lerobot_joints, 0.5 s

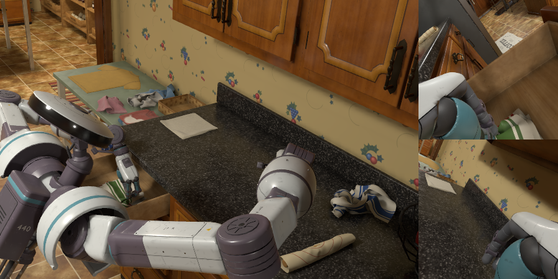R joints -2 118 42 108 126 -34 -18, 750 -263 1079, 19 19 -96, 69 68 27, 26, tips 22 35 153, 30 81 155, 6 82 155. L joints -36 93 57 128 113 -52 -62, 496 307 787, 7 -1 -100, -1 100 -1, 0, tips 19 -51 153, 29 -60 154, 4 -60 154. Torso joints 301. Base. Camera -305 -1171 1957, 55 68 -47, 79 -60 6
{"right_j1.pos": -1.8, "right_j2.pos": 117.9, "right_j3.pos": 42.3, "right_j4.pos": 107.8, "right_j5.pos": 125.7, "right_j6.pos": -33.9, "right_j7.pos": -17.8, "right_grip.pos": 22, "right_thumb_x.pos": 21.7, "right_thumb_y.pos": 34.9, "right_thumb_z.pos": 153.3, "right_index_x.pos": 29.7, "right_index_y.pos": 81.2, "right_index_z.pos": 154.9, "right_middle_x.pos": 5.6, "right_middle_y.pos": 81.7, "right_middle_z.pos": 154.8, "left_j1.pos": -36.1, "left_j2.pos": 93.3, "left_j3.pos": 56.7, "left_j4.pos": 128.2, "left_j5.pos": 112.5, "left_j6.pos": -52.2, "left_j7.pos": -62.1, "left_grip.pos": 0, "left_thumb_x.pos": 18.9, "left_thumb_y.pos": -50.8, "left_thumb_z.pos": 153.4, "left_index_x.pos": 29.2, "left_index_y.pos": -59.9, "left_index_z.pos": 154.0, "left_middle_x.pos": 4.1, "left_middle_y.pos": -59.7, "left_middle_z.pos": 154.0, "t1.pos": 300.6, "forward.pos": 0.0, "left.pos": 0.0, "turn_left.pos": 0.0}

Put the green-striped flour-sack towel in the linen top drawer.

{"right_j1.pos": -1.7, "right_j2.pos": 117.9, "right_j3.pos": 42.3, "right_j4.pos": 107.8, "right_j5.pos": 125.7, "right_j6.pos": -33.9, "right_j7.pos": -17.7, "right_grip.pos": 22, "right_thumb_x.pos": 21.5, "right_thumb_y.pos": 34.2, "right_thumb_z.pos": 153.3, "right_index_x.pos": 29.8, "right_index_y.pos": 81.1, "right_index_z.pos": 154.9, "right_middle_x.pos": 5.6, "right_middle_y.pos": 82.6, "right_middle_z.pos": 154.9, "left_j1.pos": -32.8, "left_j2.pos": 90.6, "left_j3.pos": 58.5, "left_j4.pos": 127.6, "left_j5.pos": 115.1, "left_j6.pos": -58.0, "left_j7.pos": -63.0, "left_grip.pos": 0, "left_thumb_x.pos": 25.2, "left_thumb_y.pos": -84.8, "left_thumb_z.pos": 137.4, "left_index_x.pos": 28.6, "left_index_y.pos": -38.9, "left_index_z.pos": 143.6, "left_middle_x.pos": 6.6, "left_middle_y.pos": -49.6, "left_middle_z.pos": 148.6, "t1.pos": 300.7, "forward.pos": 0.0, "left.pos": 0.1, "turn_left.pos": 0.0}
